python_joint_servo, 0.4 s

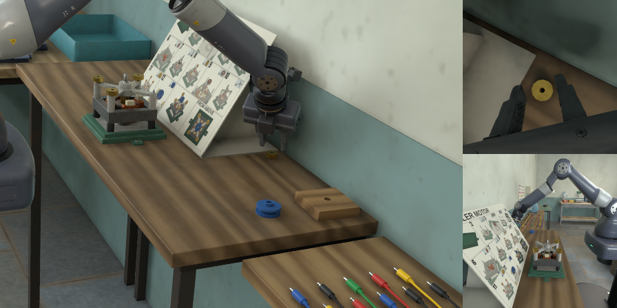R joints 6 62 64 39 40 -78, 700 19 859, 37 37 -86, 70 -71 0, 36. Torso joints 518. Camera -128 -1303 1442, 45 81 -37, 89 -44 10
arm.servo_j([0.112, 1.076, 1.123, 0.678, 0.700, -1.363])
arm.gripper.move(0.036)
torso.move(0.518)

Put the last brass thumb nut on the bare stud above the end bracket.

arm.servo_j([0.111, 1.103, 1.122, 0.698, 0.680, -1.387])
